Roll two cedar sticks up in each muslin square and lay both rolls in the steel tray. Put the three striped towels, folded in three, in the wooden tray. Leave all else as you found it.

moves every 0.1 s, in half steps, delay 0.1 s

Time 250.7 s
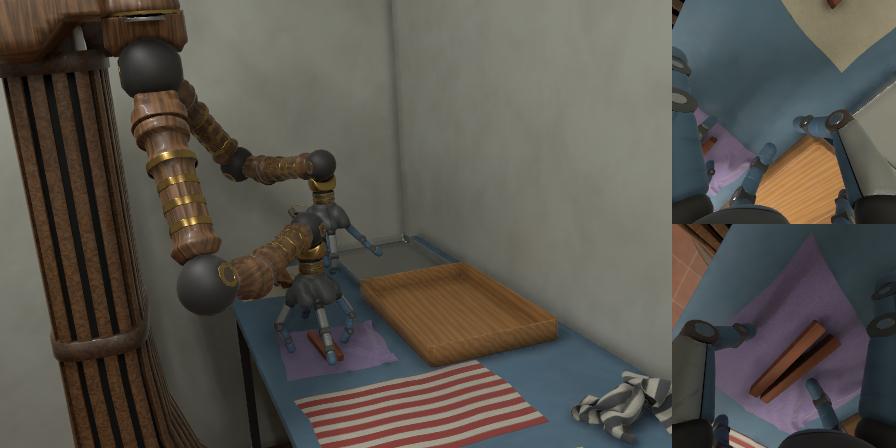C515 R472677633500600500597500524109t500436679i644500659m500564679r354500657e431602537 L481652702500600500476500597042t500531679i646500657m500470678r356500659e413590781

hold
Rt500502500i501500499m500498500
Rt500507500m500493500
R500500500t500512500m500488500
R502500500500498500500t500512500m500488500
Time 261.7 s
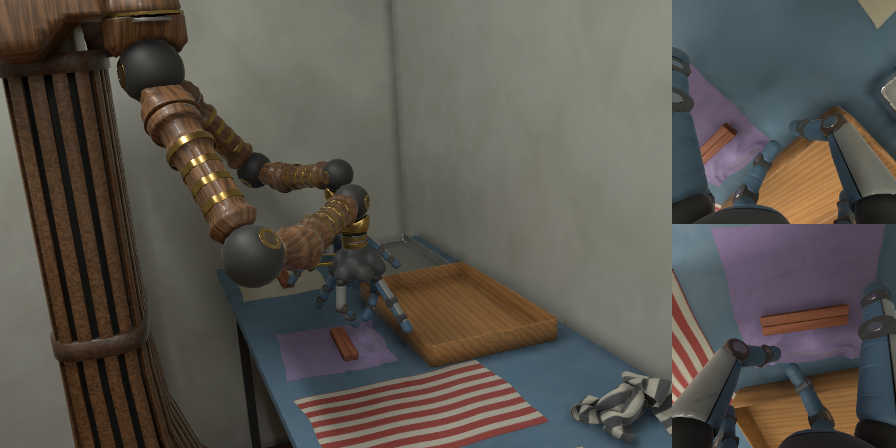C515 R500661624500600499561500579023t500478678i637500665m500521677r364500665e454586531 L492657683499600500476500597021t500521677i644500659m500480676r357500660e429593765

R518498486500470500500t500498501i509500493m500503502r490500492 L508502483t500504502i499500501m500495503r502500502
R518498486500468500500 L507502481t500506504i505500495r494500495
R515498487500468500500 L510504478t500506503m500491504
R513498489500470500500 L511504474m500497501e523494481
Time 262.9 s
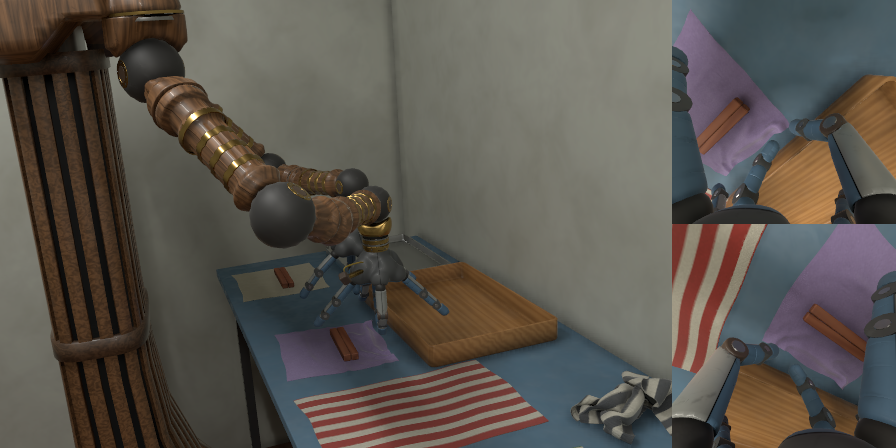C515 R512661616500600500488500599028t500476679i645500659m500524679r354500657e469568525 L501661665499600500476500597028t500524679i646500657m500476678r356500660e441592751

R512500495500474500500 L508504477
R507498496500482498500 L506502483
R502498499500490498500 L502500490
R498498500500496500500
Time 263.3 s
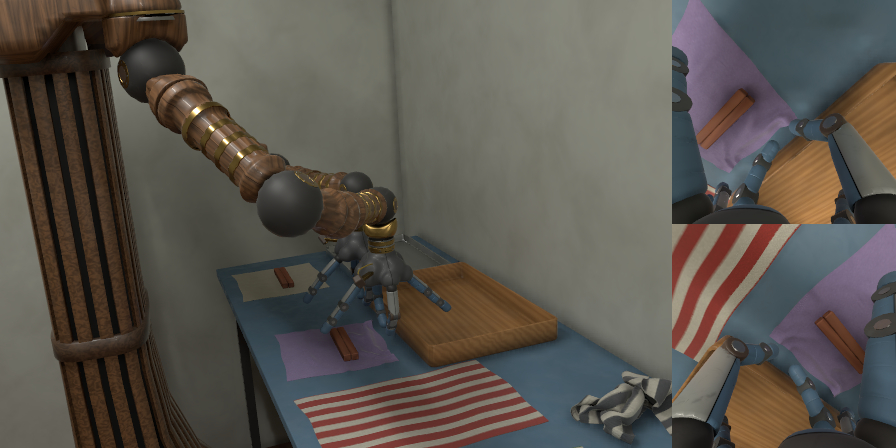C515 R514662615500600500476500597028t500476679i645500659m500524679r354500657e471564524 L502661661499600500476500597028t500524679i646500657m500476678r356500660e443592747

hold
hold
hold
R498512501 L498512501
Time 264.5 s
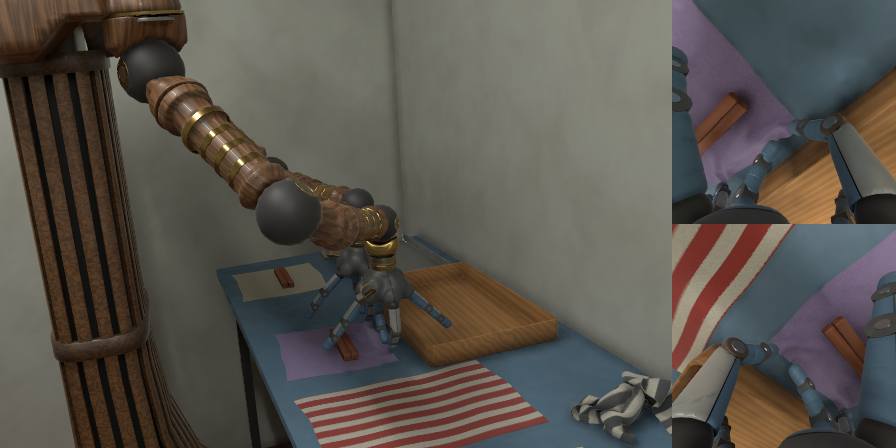C515 R514672615500600500476500597028t500476679i645500659m500524679r354500657e470569526 L502671661500600500476500597028t500524679i646500657m500476678r356500660e441594746

hold
hold
hold
R497496503
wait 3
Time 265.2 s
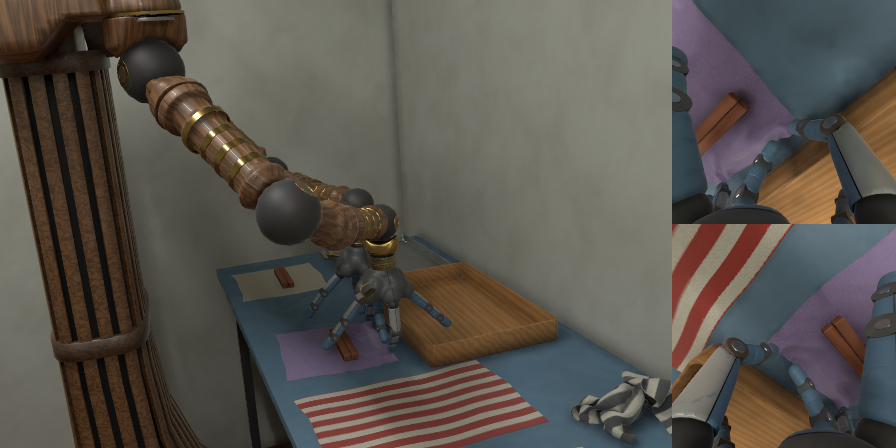C515 R513671615500600500476500597028t500476679i645500659m500524679r354500657e470568526 L502671661500600500476500597028t500524679i646500657m500476678r356500660e441594746

R498502501 L498502501
R498506501 L500504502
R498508501 L500508500
R498510501 L502512500
R498512501 L502514500
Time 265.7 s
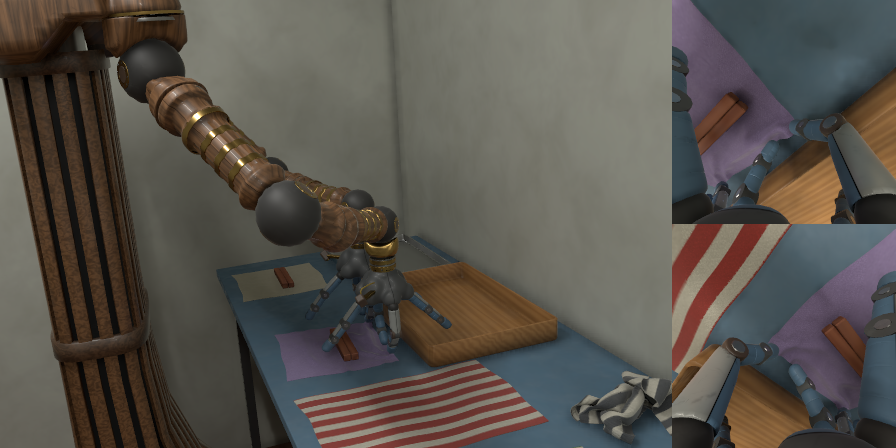C515 R513674616500600500476500597028t500476679i645500659m500524679r354500657e470570527 L503674661500600500476500597028t500524679i646500657m500476678r356500660e441594745

R498514501 L501512502
R498514501 L500512502
R498512501 L500512502
R498508501 L500510500
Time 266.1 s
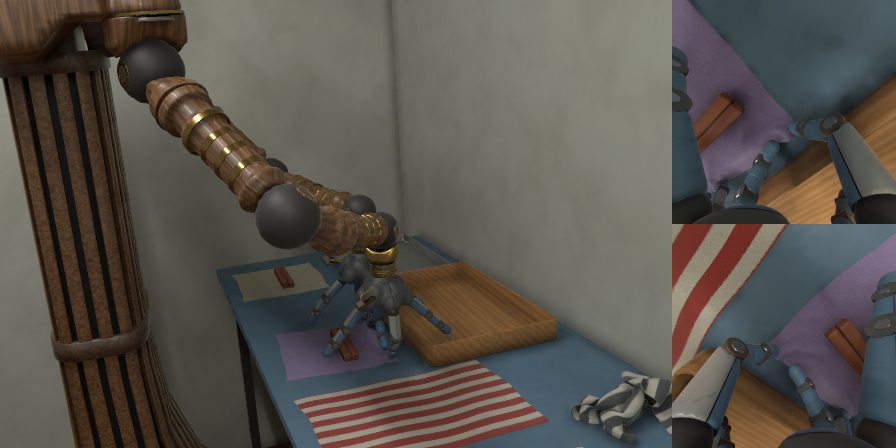C515 R513677615500600500476500597028t500476679i645500659m500524679r354500657e470571528 L503676661500600500476500597028t500524679i646500657m500476678r356500660e441595744

R498506501 L500506500
L500502502
hold
hold
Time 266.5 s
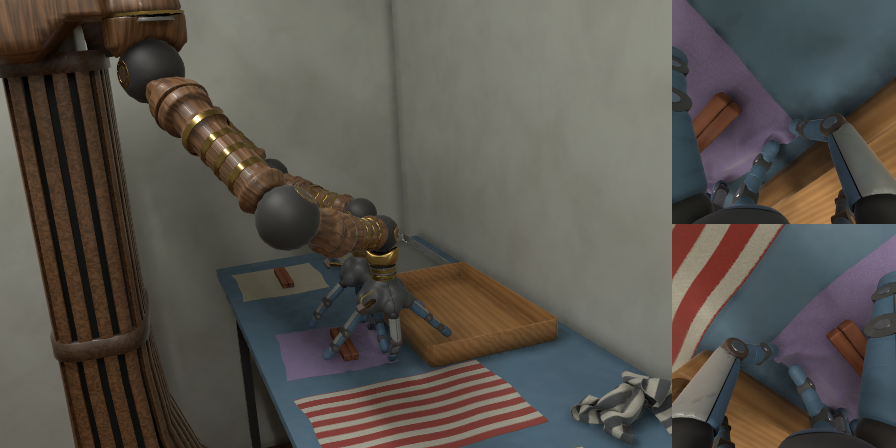C515 R513678616500600500476500597027t500477678i645500659m500524679r354500657e469571528 L504678661500600500476500597027t500524678i646500657m500477678r356500660e441595744

R497500503t500502501m500498501 L498500500t500498501m500501501r498500498
R497500505t500504500m500496500 L499500498t500496501m500504501
R496502507t500505500m500495500 L499500496t500495500
R496502507t500505500m500495500 L499502496t500494500m500505500
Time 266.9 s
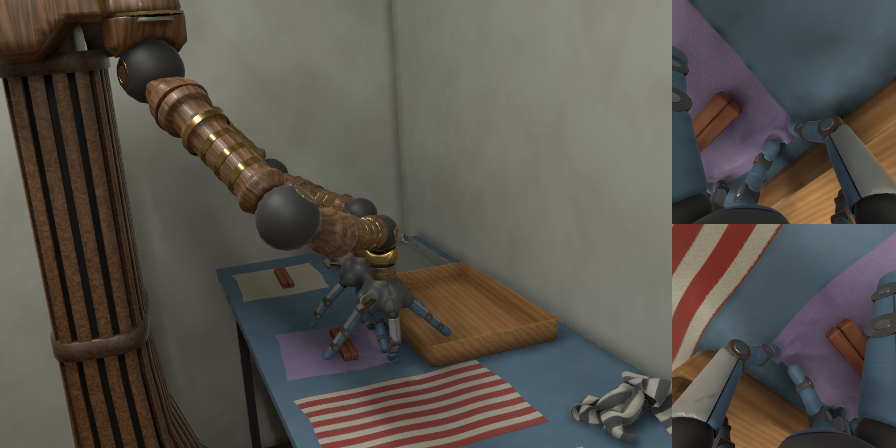C515 R513678616500600500476500597019t500481678i645500659m500520678r354500657e470572529 L504677661500600500476500597020t500520679i646500657m500480679r357500660e442595743

R496500507t500504500m500496500 L499502496t500494500m500505500
R496500507t500504500m500496500 L499500496t500495500m500504500
R496500507t500504500m500496500 L499500496t500494500m500505500
R497500505t500504501m500496501 L499500496t500494500m500505500
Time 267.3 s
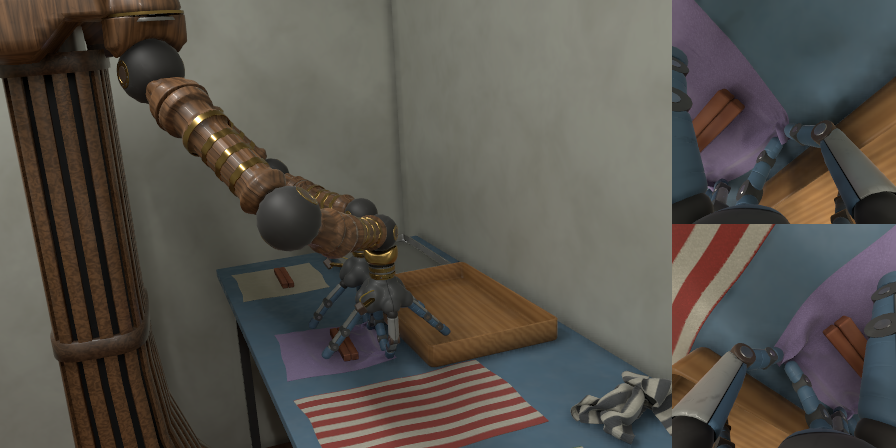C515 R513678618500600500476500597008t500487678i645500659m500514678r354500657e470572530 L504678659500600500476500597008t500513679i646500657m500486679r357500660e442595742

R497500503t500504501m500496501 Lt500494500m500505500
Rt500504500m500496500 Lt500494499m500505500
Rt500505500m500495500 Lt500494500m500505500
Rt500505500m500494501 Lt500493500m500504500
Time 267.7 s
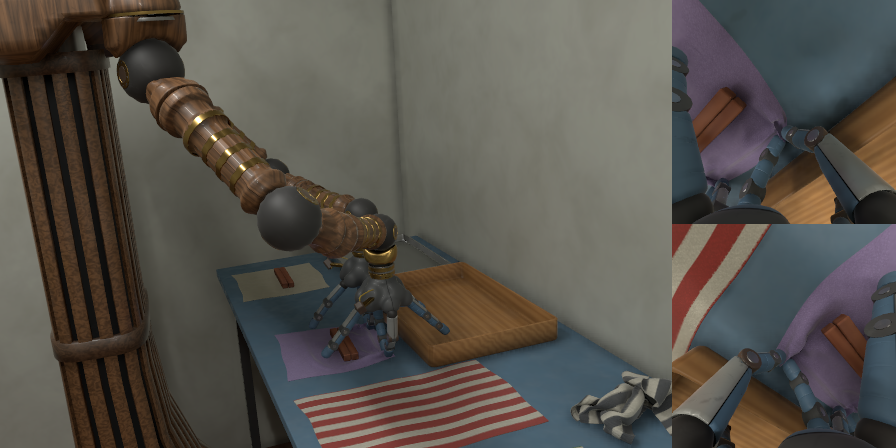C515 R513677618500600500476500597000t500491680i645500659m500510680r354500657e470572530 L504677659500600500476500597000t500508681i646500657m500489681r357500660e442595742

Rt500502499m500497499 Lt500493496i499500501m500508496r498500498
Rt500508496i499500500m500490495r502500502 Lt500489493i497500503m500514492r501500501
Rt500513493i496500504m500486491r506500505 Lt500487493i493500506m500518490r505500504
Rt500514493i492500506m500484490r509500507 Lt500486493i492500506r508500506
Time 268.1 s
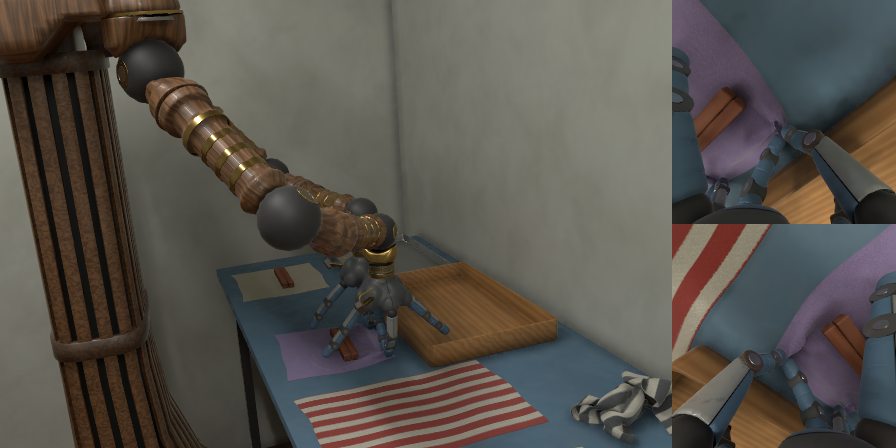C515 R513677618500600500476500597000t500491681i640500663m500510680r358500661e470572530 L504677659500600500476500597000t500508681i641500661m500489681r361500664e442595742

R498500501t500513493i492500506r508500506 L498500501i492500506r508500506
R496494501i492500506m500483491r508500506 L498494501i492500506r508500506
R496484501i492500505r508500506 L498486501i492500505r508500505
R494476500i492500505r508500505 L496478501i492500505r505500503
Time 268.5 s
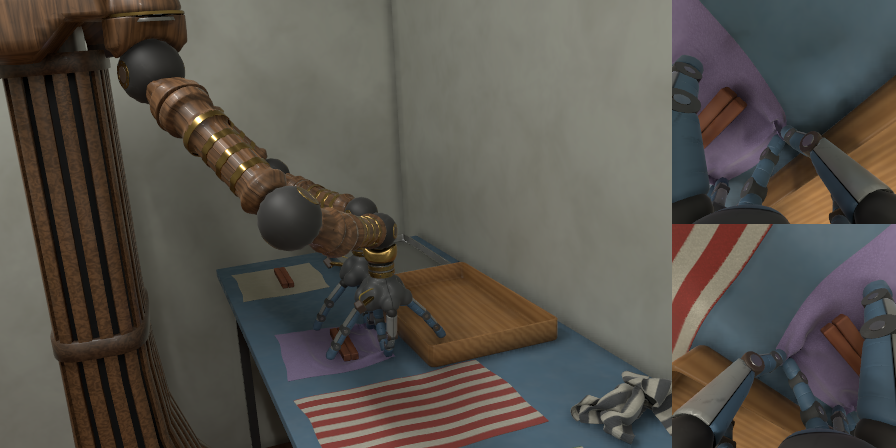C515 R513676618500600500476500597000t500491681i631500669m500510681r367500668e470571529 L504676659500600500476500597000t500507682i632500668m500489681r370500670e442595743

R492476500i493500504r508500505 L492476500i492500505
R490478500i493500504r508500505 L490478500i492500504r505500503
R488478499i494500503r509500505 L488480499i492500504
R488480497i495500503 L488480499i493500504
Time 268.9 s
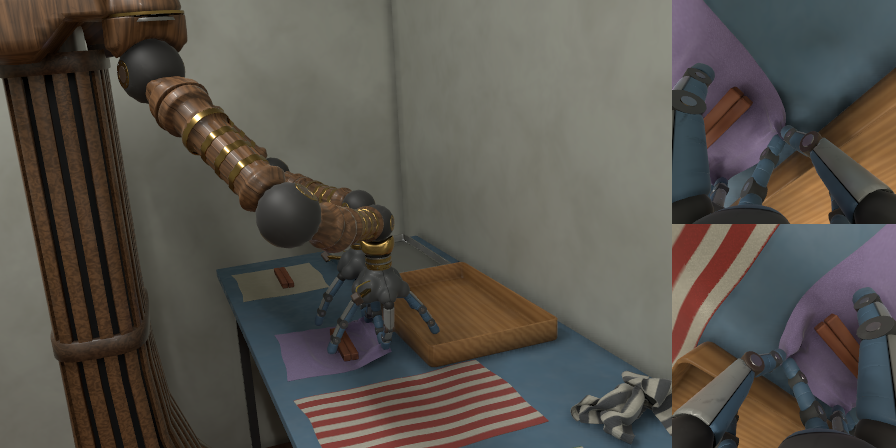C515 R511670617500600500476500597000t500491681i622500675m500509681r378500675e470570527 L502671659500600500476500597000t500508682i621500674m500489681r376500674e442594744

R486482499i496500502 L486482499
R484482498i496500501r504500501 L486482499i495500503
R484484498i498500501 L484484498r501500500e505494505
R482484498i497500501r503500501 L482484498
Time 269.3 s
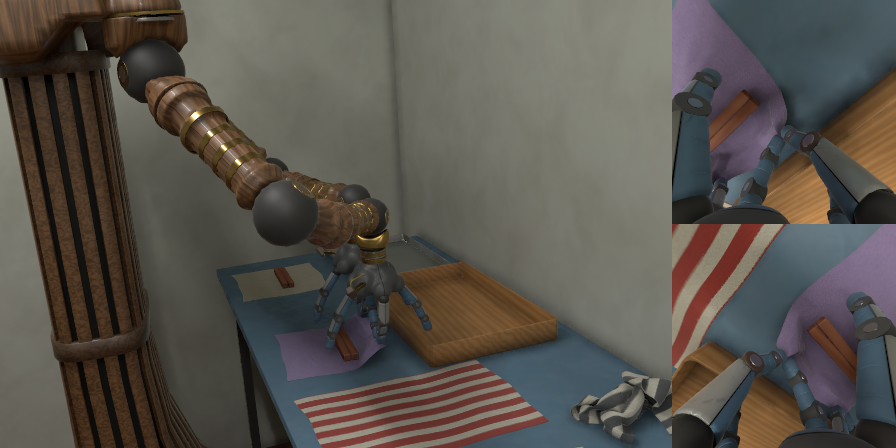C515 R508667617500600500476500597000t500491681i618500676m500509681r383500676e469568525 L500667658500600500476500597000t500508682i616500677m500489681r378500675e442594745

R480486497 L480486497r501500500
R482488498 L480488497r503500501
R484490498 L484492498r504500502
R488492499 L488494499r504500502
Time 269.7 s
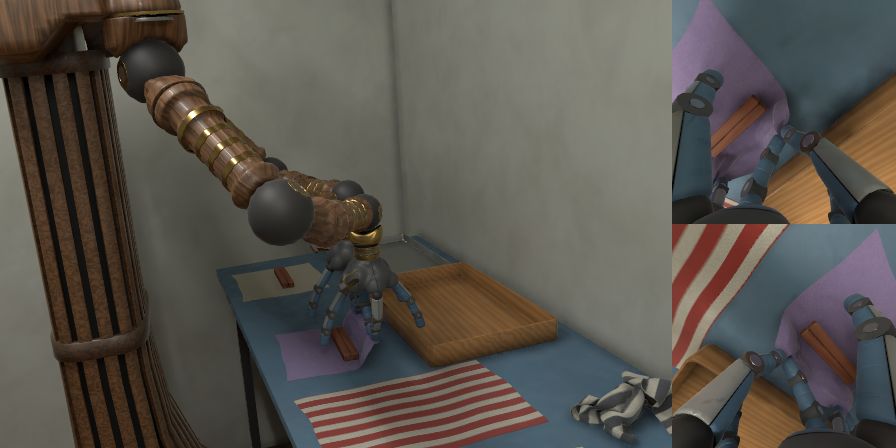C515 R504665616500600500476500597000t500491681i615500677m500509681r384500677e467567523 L496665657500600500476500597000t500508682i616500677m500489681r381500676e441595746

Lr504500501
L498498501
Lr501500500
hold
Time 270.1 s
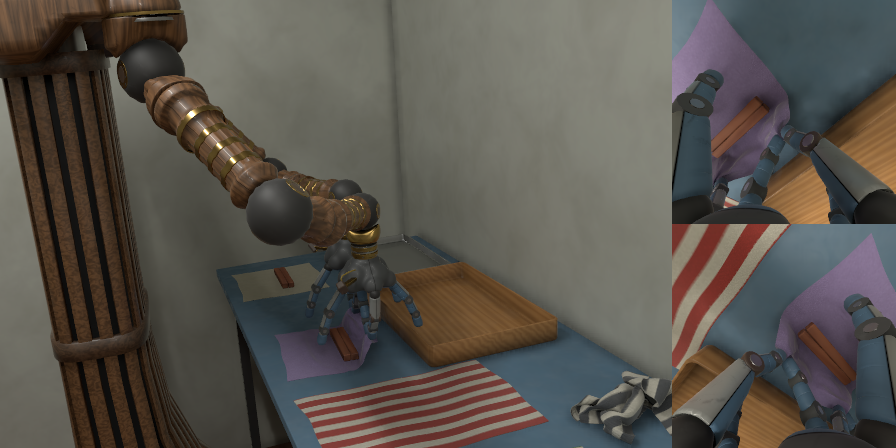C515 R504664616500600500476500597000t500491681i615500677m500509681r385500677e467567522 L496664657500600500476500597000t500508682i616500677m500489681r385500677e441595746

hold
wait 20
R492498500 L492498500
R486498499 L486498499
R480496497 L482496498
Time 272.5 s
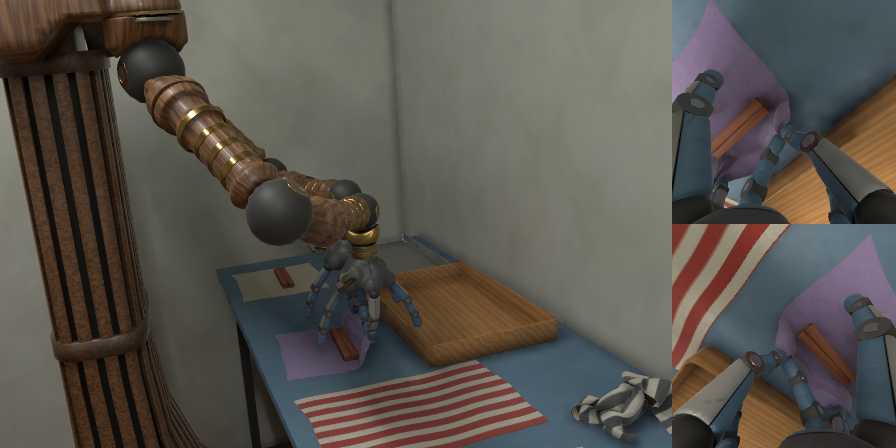C515 R503664616500600500476500597000t500491681i615500677m500509681r385500677e466567522 L494664657500600500476500597000t500508682i616500677m500489681r384500677e440595746

R476496496 L478496497
R477496494 L474496496
R477496494 L475498494
R474500496 L475500494
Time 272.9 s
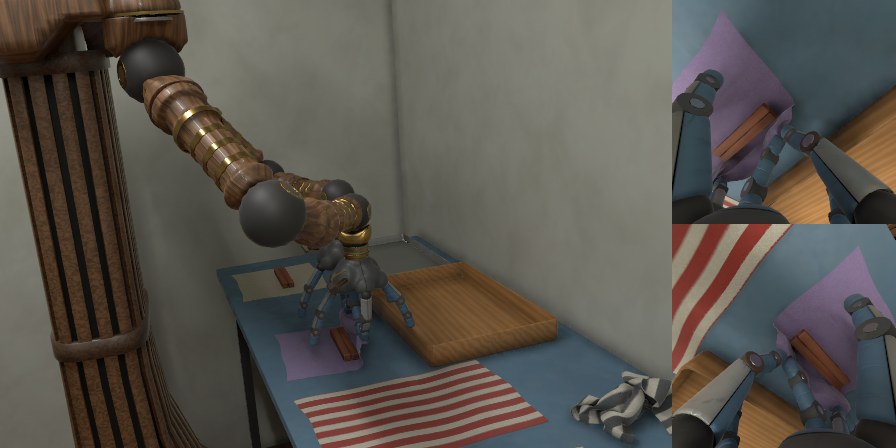C515 R498664614500600500476500597000t500491681i615500677m500509681r385500677e464567520 L490664655500600500476500597000t500508682i616500677m500489681r384500677e438597746

R476502496 L474502496
R476502496 L476504498
R476504496 L476504496
R476508496 L476506496
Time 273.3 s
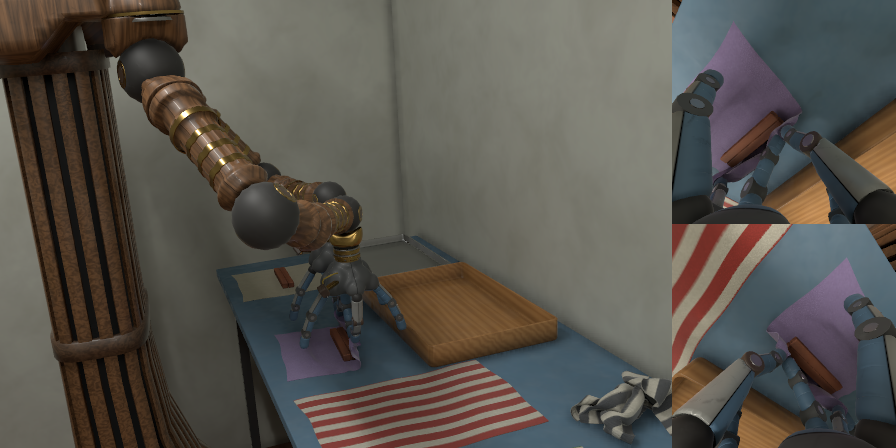C515 R493665613500600500476500597000t500491681i615500677m500509681r385500677e461567518 L485665654500600500476500597000t500507682i616500677m500489681r384500677e435598746

R476508496 L476510496
R478510497 L478512497
R482514498 L480514497
R482516498 L484516498
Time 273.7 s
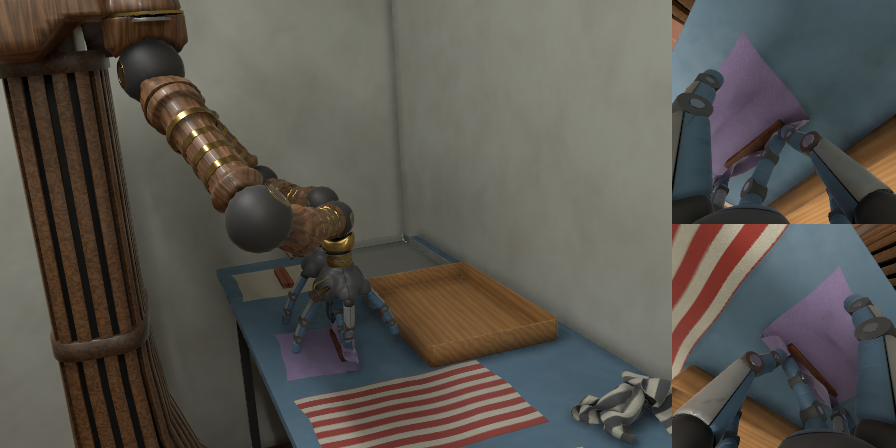C515 R489668612500600500476500597000t500491681i615500677m500509681r385500677e459568517 L480668653500600500476500597000t500507682i616500677m500489681r384500677e433600746

R484516498 L484516498
R486518499 L486518499
R488518499 L488520499
R490514500 L492516500
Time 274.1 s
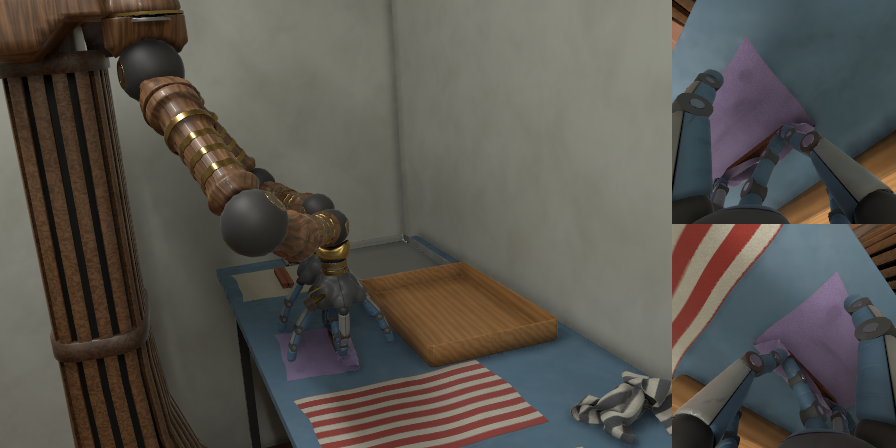C515 R486672611500600500476500597000t500491681i615500677m500509681r385500677e457570517 L478672653500600500476500597000t500507682i616500677m500489681r384500677e430602745

R494510499 L494510500
R496508499
L496508501
hold
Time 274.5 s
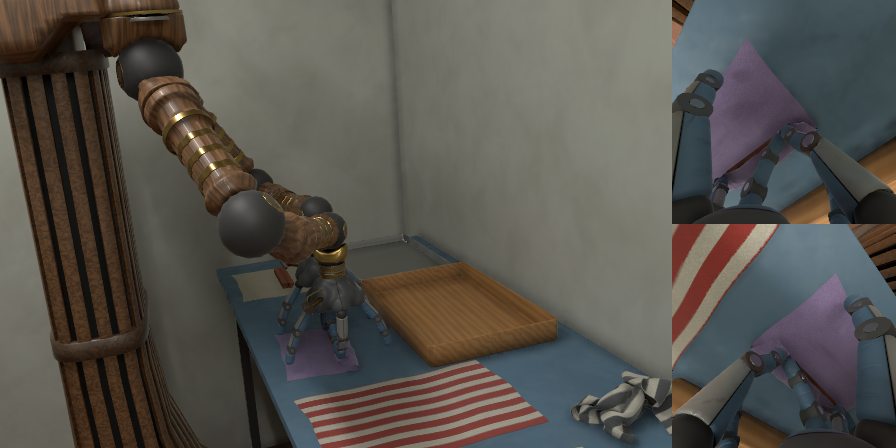C515 R485673611500600500476500597000t500491681i615500677m500509681r385500677e456570517 L477673652500600500476501597000t500508682i616500677m500489681r384500677e430602745

hold
hold
hold
hold
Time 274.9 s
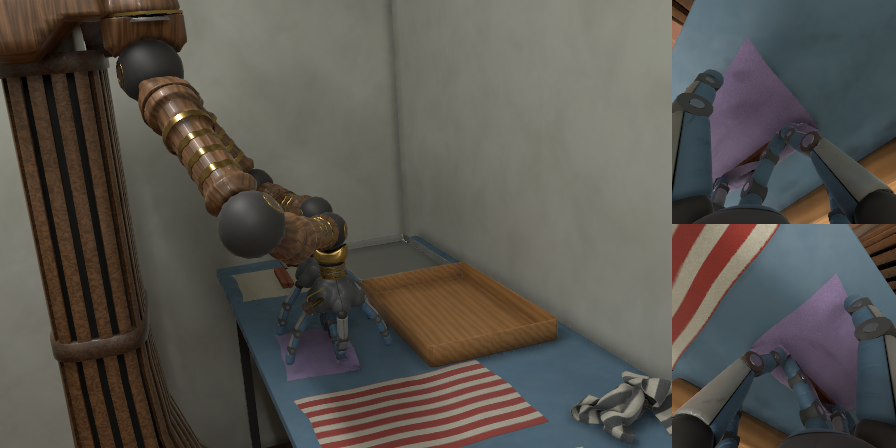C515 R485673611500600500476500597000t500491681i615500677m500509681r385500677e456570517 L477673652500600499476501597000t500508682i616500677m500489681r384500677e430602745

R499508498t500510494i504500498m500487492r496500498 L497508505t500490494i504500498m500514492r496500499
R499508496t500500497i516500492m500499496r486500493 L496508507t500504499i516500492m500502496r484500492
R498506493t500488499i527500483m500512499r477500487 L496508507t500512498i522500487m500490498r481500489
Rt500488499i523500484m500517502r479500487 L496506507t500515498i523500484m500486499r484500490
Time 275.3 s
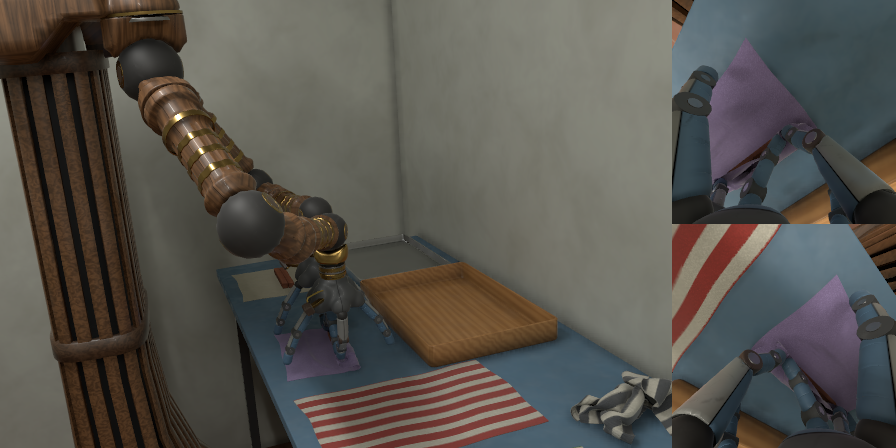C515 R485673610500600500476500597003t500488679i631500669m500510678r371500670e456570516 L477673653500600500476500597003t500512680i630500670m500490677r371500670e429602746

R499502496t500487500i515500488m500516501r484500488 L496500507t500514499i514500489m500483501r484500488
R499500496t500494500m500515502r491500492 L494498507t500506499i509500492m500485503r488500490
R497500497t500498500m500513502 L494500507m500489503
R497500497m500511503 L496500507t500499500m500492503r497500497
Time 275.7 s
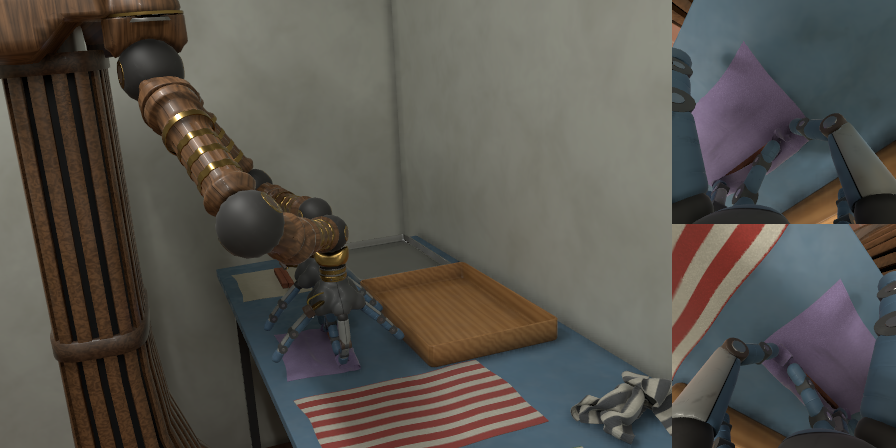C515 R485674609500600500476500597028t500476679i645500658m500523677r355500658e455569516 L476673654500600500476500597029t500524679i645500658m500476677r355500658e429602747

R499500498m499509503 L496500507
R499500496 L496502507i501500500
Ri501500500 Lm501496503
Rm500505504 Lm501498503
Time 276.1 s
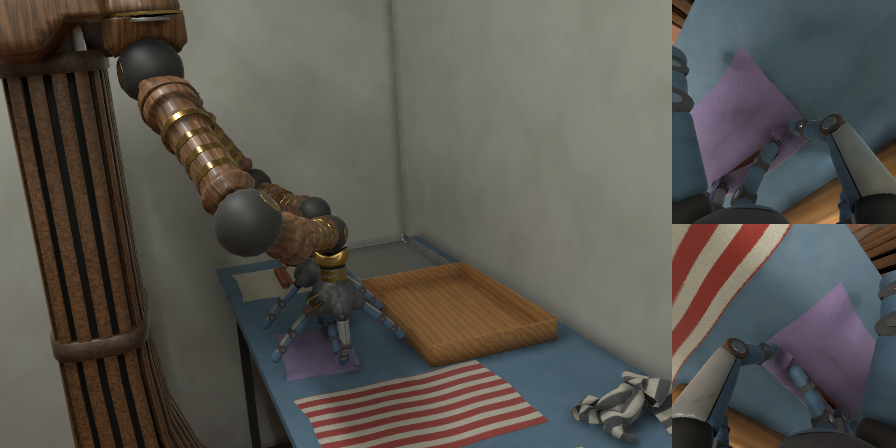C515 R485673608500600500476500597031t500476679i646500657m500527678r354500657e455569515 L476673655500600499476501597032t500524679i647500657m500472678r354500657e428602748

hold
Rm500503504 Lm500499502
hold
Rm501504503 Lm500498502
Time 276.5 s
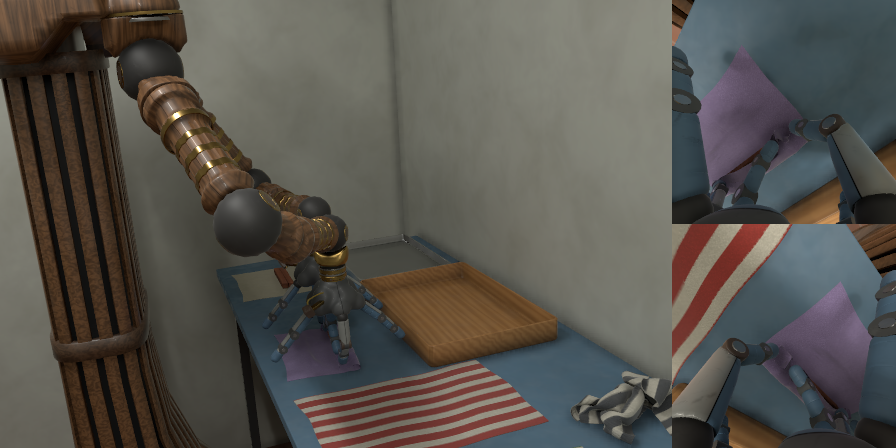C515 R485673608500600500476500597029t500476679i646500657m499524679r354500657e455569515 L476673655500600499476501597029t500524679i646500657m500475679r354500657e428602748

hold
Rm502505503
R495498497 L493498504m500497502
R491492494 L488492505
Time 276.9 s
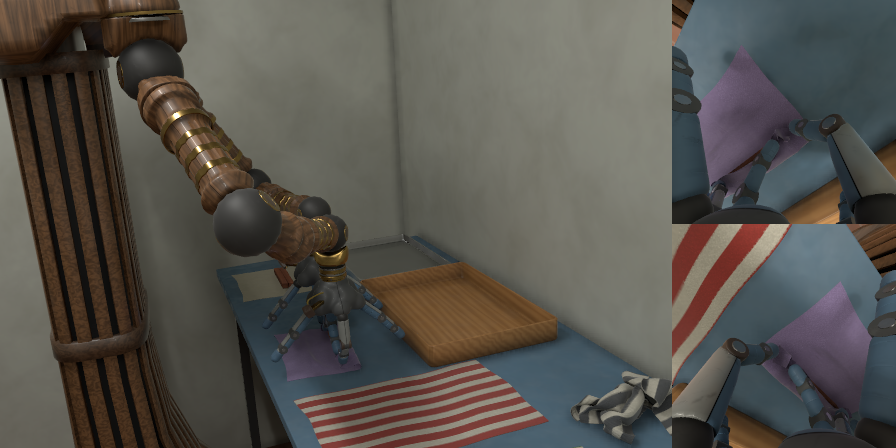C515 R485673608500600500476500597030t500476679i646500657m500526680r354500657e455568514 L475673655500600500476500597029t500524679i646500657m500475680r354500657e428602748

R488486491m502504502 L484486506
R484478488m501501500 L480478507m499501500e501494511
R482476491m500497498 L478476507m500502499
R479478495m499496498 L476478504m500502498
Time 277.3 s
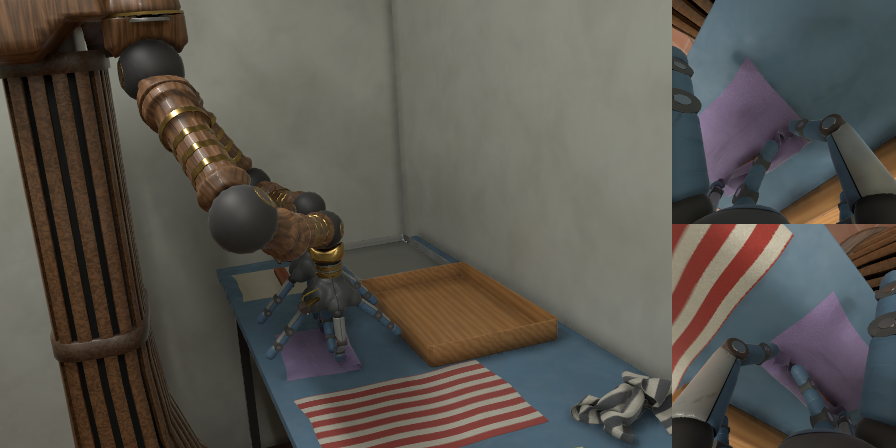C515 R482669606500600500476500597032t500476679i646500657m501527681r354500657e453566512 L472669656500600500476500597030t500524679i646500657m500474680r354500657e427602751

R479480495 L474480504
R477480494m499498499 L474482504m500501499
R476480496 L474482504
R476480496 L475480502
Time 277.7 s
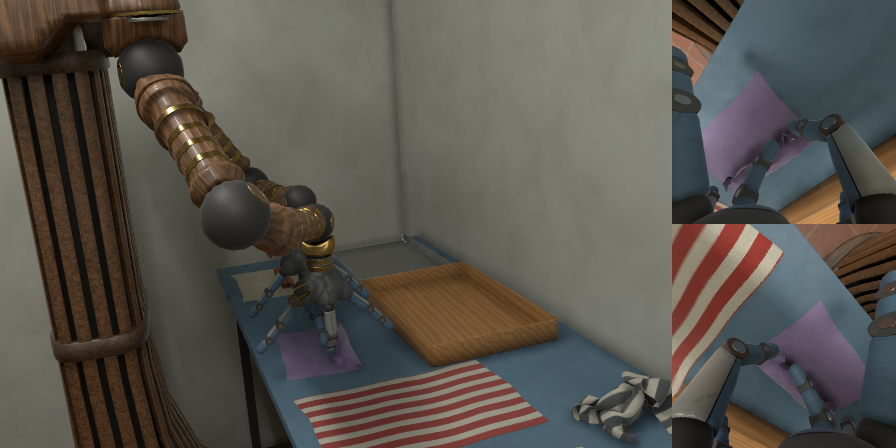C515 R478665604500600500476500597029t500476679i646500657m500524679r354500657e451563509 L466665657500600500476500597028t500524679i646500657m500476679r354500657e425602753

R476482496 L476480504
R476482496 L476480504
R482484498 L481484503
R486488499 L485490502
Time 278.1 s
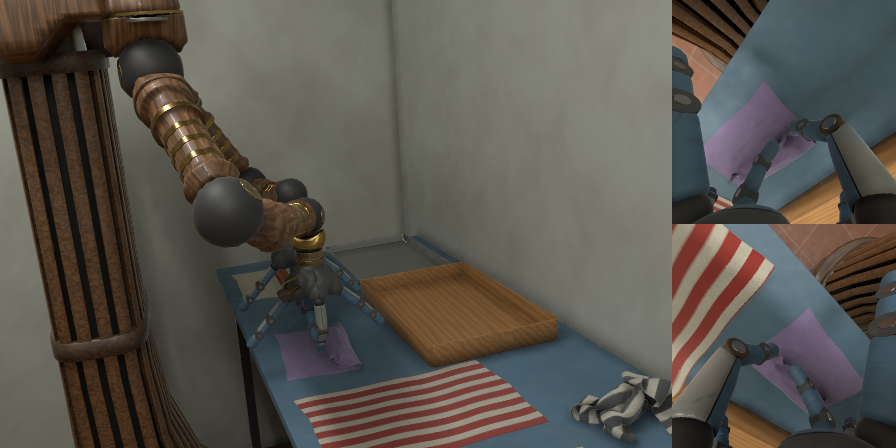C515 R473661603500600500476500597029t500476679i646500657m500524679r354500657e449561507 L462660658500600500476500597028t500524679i646500657m500476679r354500657e424602754

L491494502
R496498501
hold
hold
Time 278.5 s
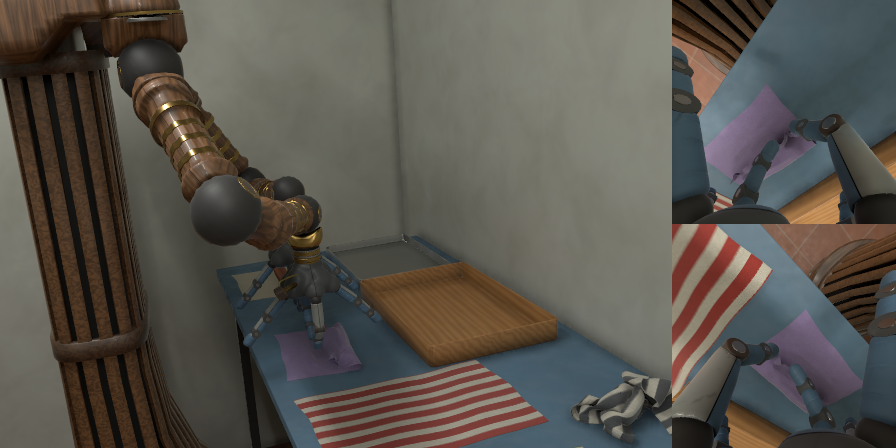C515 R472660603500600500476500597029t500476679i646500657m500524679r354500657e449561506 L461660658500600500476500597028t500524679i646500657m500476679r354500657e424602754

R491502502 L492504500
R483508502 L484508496
R473512502 L477512494
R467514500 L471514493
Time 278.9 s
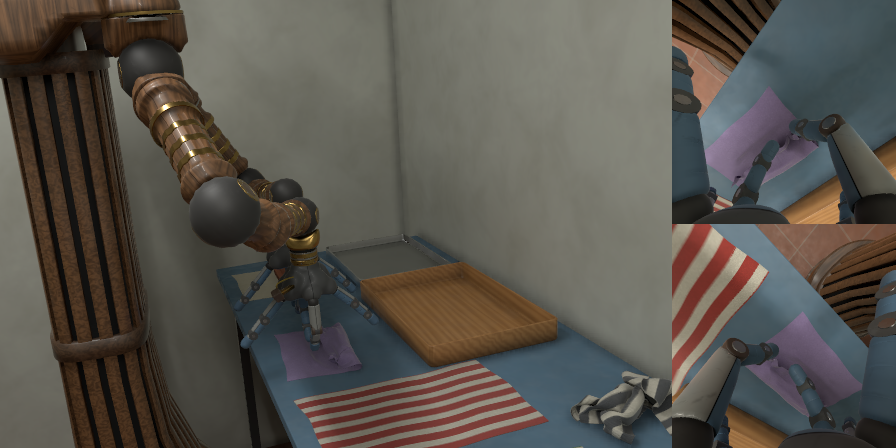C515 R468662603500600500476500597029t500476679i646500657m500524679r354500657e447562506 L458662656500600500476500597028t500524679i646500657m500476679r354500657e423603754

R465516500 L471516493
R467516502 L471516491
R467516502e482514500 L471518491
R467518500e480514499 L471518493
